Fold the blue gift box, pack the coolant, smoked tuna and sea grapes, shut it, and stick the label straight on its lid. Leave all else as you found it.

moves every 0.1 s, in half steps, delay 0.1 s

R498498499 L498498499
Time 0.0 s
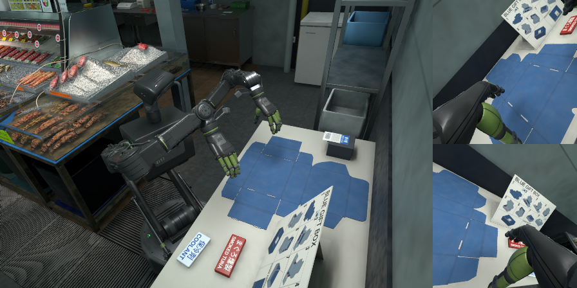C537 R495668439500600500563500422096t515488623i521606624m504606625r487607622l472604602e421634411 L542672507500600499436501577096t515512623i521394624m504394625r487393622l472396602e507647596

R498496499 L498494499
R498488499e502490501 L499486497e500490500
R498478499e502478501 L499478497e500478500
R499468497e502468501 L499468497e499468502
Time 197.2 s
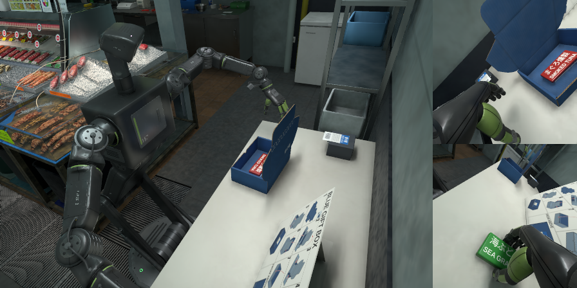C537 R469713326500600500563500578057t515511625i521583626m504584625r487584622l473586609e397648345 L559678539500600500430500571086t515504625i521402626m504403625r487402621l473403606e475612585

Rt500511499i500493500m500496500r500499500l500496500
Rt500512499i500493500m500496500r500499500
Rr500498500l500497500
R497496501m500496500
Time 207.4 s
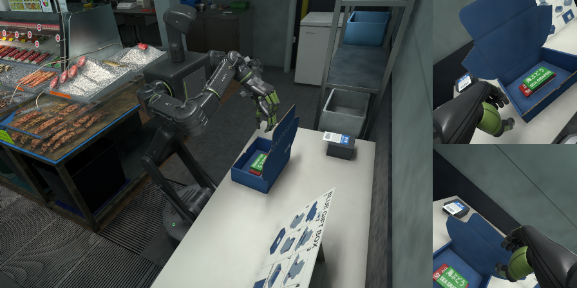C537 R538628473513599490589484457034t515522624i521571625m504572625r488573621l472574610e469605427 L540685521485598484427500568030t515476625i521431625m504431625r487430622l473428609e543649621

R567510454496494492500 L430504429497496503500
R542512472 L453500458497498501500
hold
L495498502
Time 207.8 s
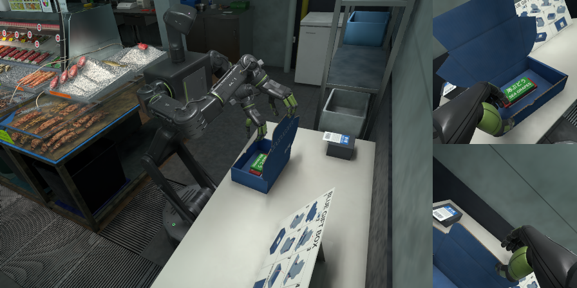C537 R551629464517598489590480461035t515522624i521572625m504572625r488573621l472574610e469607426 L528687507483597481425500566030t515476625i521431625m504431625r487430622l473428609e544663601

hold
hold
hold
R499500497 L499500497
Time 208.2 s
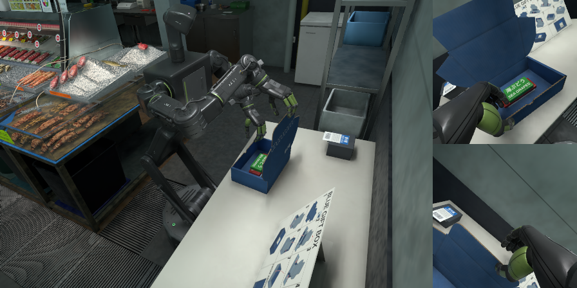C537 R551629464518598488590479461035t515522624i521572625m504572625r488573621l472574610e469607426 L527686507483597481425500566030t515476625i521431625m504431625r487430622l473428609e544663601

Le504494501
L498500499
hold
hold
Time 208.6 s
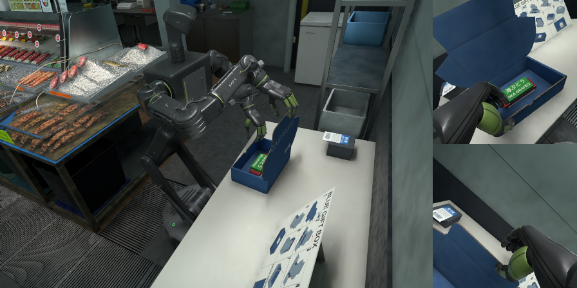C537 R551629464518598489590479461035t515522624i521572625m504572625r488573621l472574610e469607426 L527687507483597481425500566030t515476625i521431625m504431625r487430622l473428609e544662601

L497498501
R498512499t500505500i500496500m500495500r500495500l500496500 L499516502t500494500i500505500m500504501r500505500l500505500
R500536500 L501546504
R499550502t500512500i500489500m500488500r500488500l500489500 L499556504t500494500i500505500m500505500r500505500l500505500
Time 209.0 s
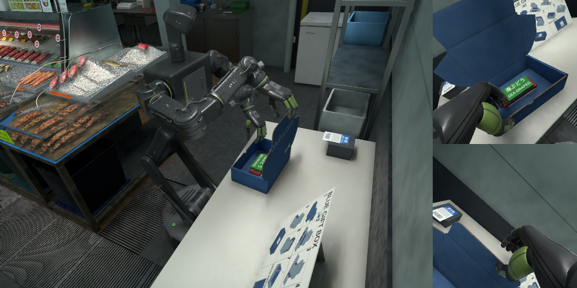C537 R552631464518598489590479461031t515524624i521570625m504570625r488570621l472572610e469608426 L528690507483597481425500566026t515474625i521433626m504432626r487432622l472431609e544663602

R499550502t500511500i500489500m500489500r500489500l500488500 L499542504t500495500i500505500m500506500r500505500l500505500
R497544501t500502500i500499500m500499500r500494500l500494500 L497528501t500495500i500505500m500506500r500505500l500505500
R496540499t501507498i500497499m500498499r500496500l500496499e495514496 L498522499t500495500i500505500m500506500r500505500l500505500
R496538499t500501500i500499500m500499500e497516497 L498516499t500495500i500506500m500506500r500505500l500505500
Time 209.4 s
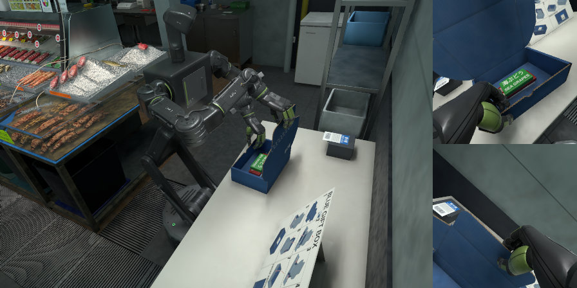C537 R552642464518598489590479461014t515533624i521562625m504561625r488560621l472562610e469615425 L528699508483597481425500567013t515467625i521439626m504439626r487438622l472437609e540666606

R496536501t501507498i500494499m500495499l500498500e500520500 Lt500495500i500506500m500506500r500505500l500505500
R497528501496500494500t501510497i500493499m500495499 Lt500500499i500506500m500506500r500505500l500505500
R501520498488500481500t501512496i499493498 Li500506499m500506499r500505500l500506500
R503508497481500470500r500496500l500496500 Lt500494498i500502499m500501499r500507500l500506500
